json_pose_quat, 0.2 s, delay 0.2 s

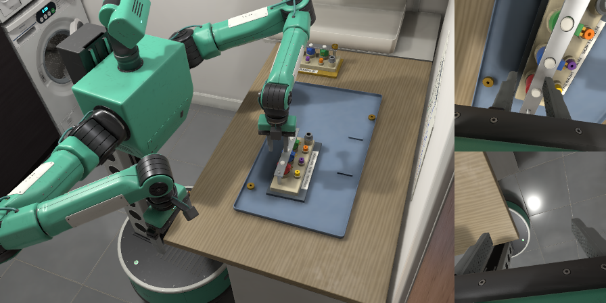R 440 -372 246, 0 0 -100, 0 -100 0, 110. L 499 86 125, 0 0 -100, 95 32 0, 36. Base. Camera 956 -796 1161, -42 56 -72, 86 49 -12
{"right": {"position": [0.440, -0.372, 0.246], "rotation": [0.000, -1.000, 0.000, 0.001], "gripper": 0.110}, "left": {"position": [0.499, 0.086, 0.125], "rotation": [0.002, -0.583, -0.813, -0.001], "gripper": 0.036}, "base": [0.000, 0.000, 0.000]}

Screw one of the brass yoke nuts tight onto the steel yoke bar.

{"right": {"position": [0.440, -0.373, 0.246]}, "left": {"position": [0.468, 0.032, 0.116], "rotation": [0.004, -0.333, -0.943, -0.002], "gripper": 0.040}}
